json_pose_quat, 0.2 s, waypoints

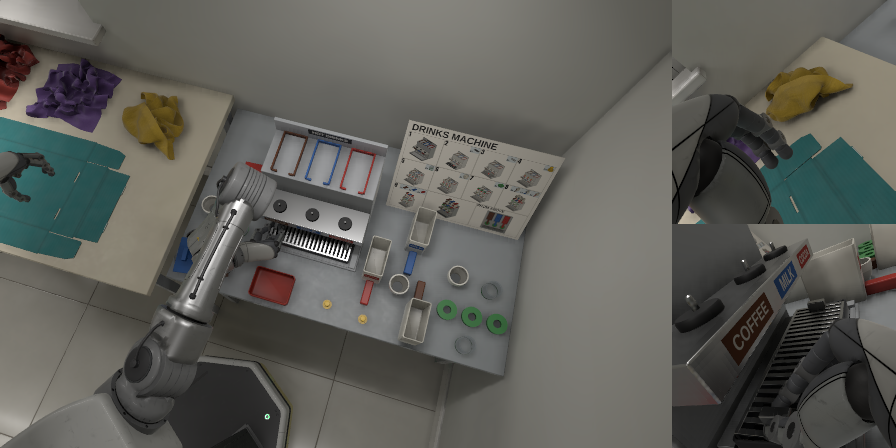R 319 -609 52, 48 -71 -52, -82 -57 1, 1, tips 16 38 134, 18 61 135, 7 49 68, -11 47 60. L 715 -174 270, 0 0 -100, -47 88 0, 67, tips 12 -9 134, 26 -92 136, 7 -93 135, -11 -44 71. Base. Camera -123 -491 1271, 26 -20 -94, -62 -78 0
{"right": {"position": [0.319, -0.609, 0.052], "rotation": [0.233, 0.773, -0.404, 0.430], "gripper": 0.001, "thumb": [0.016, 0.038, 0.134], "index": [0.018, 0.061, 0.135], "middle": [0.007, 0.049, 0.068], "ring": [-0.011, 0.047, 0.060]}, "left": {"position": [0.715, -0.174, 0.270], "rotation": [0.001, -0.243, 0.970, -0.001], "gripper": 0.067, "thumb": [0.012, -0.009, 0.134], "index": [0.026, -0.092, 0.136], "middle": [0.007, -0.093, 0.135], "ring": [-0.011, -0.044, 0.071]}, "base": [0.000, 0.000, 0.000]}

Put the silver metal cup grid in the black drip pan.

{"right": {"position": [0.322, -0.610, 0.051], "rotation": [0.264, 0.737, -0.398, 0.478], "gripper": 0.000, "thumb": [0.020, 0.073, 0.117], "index": [0.024, 0.029, 0.119]}, "left": {"thumb": [0.011, -0.008, 0.134], "middle": [0.007, -0.092, 0.135]}, "base": [0.000, 0.000, 0.001]}
